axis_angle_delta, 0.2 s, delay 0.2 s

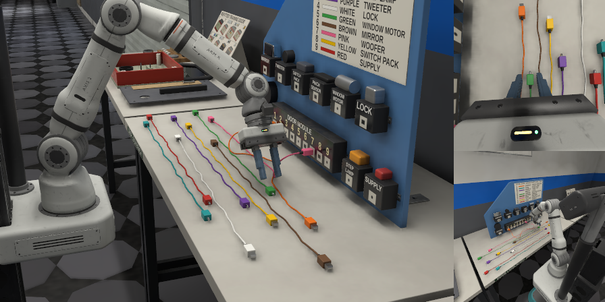R 545 -275 55, 3 -52 -85, -100 -5 0, 30. Base. Camera 36 -1516 604, 29 90 -34, 95 -31 -1

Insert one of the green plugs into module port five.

position: 0.0 0.0 -1.4; rotation: 0.01 -0.01 -1.00 3.3; gripper: 3.0
base: 0.0 0.0 0.0
